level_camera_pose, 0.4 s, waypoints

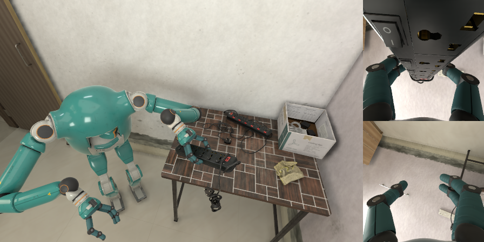R -292 866 291, 70 53 -49, 32 38 87, 66, tips 0 -42 146, 12 41 147, -12 41 147. L 101 707 534, 68 48 -55, 63 -1 77, 62, tips 0 39 145, 12 -39 146, -12 -40 146. Camera 972, 0 68 73, 100 0 0
R427716323570553451532538587066t500500500i500500500m500500500 L525677383568548445563499577062t500500500i500500500m500500500

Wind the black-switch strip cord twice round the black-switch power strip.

Rm500501500 L525676384568548445563499577047t500470491i500527494m500525495
